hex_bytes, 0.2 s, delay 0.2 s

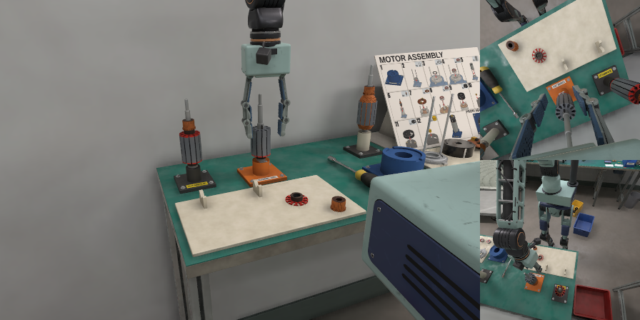R 50 225 733, -1 100 1, -99 0 -15, 63. Base. Camera 362, -1 38 92, 100 4 0

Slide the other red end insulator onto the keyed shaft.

98973B9698067FC87AB5B800800800
